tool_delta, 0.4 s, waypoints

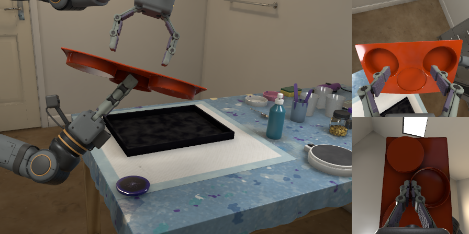R -88 206 697, 64 -67 37, -12 39 92, 3. L -68 148 709, -22 88 -42, -97 -25 -1, 96. Camera 531, 2 37 93, 100 -5 0

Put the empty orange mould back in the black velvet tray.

R500500500500500500497 L501502541501500500500
